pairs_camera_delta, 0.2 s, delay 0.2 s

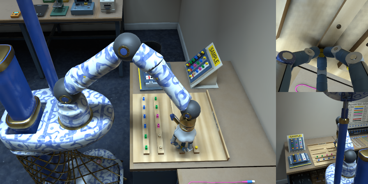R 197 243 1054, 1 71 71, 100 -2 1, 7, tips 0 -13 146, 10 6 146, -10 5 146. Base. Camera 962, -1 -70 -71

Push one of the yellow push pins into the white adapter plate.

position x=+0 y=-11 z=-10 grip=-7 thumb thumb_x=+0 thumb_y=+7 thumb_z=-3 index index_x=-9 index_y=-5 index_z=-5 middle middle_x=+10 middle_y=-6 middle_z=-6 | base forward=+0 left=+0 turn_left=+0.0
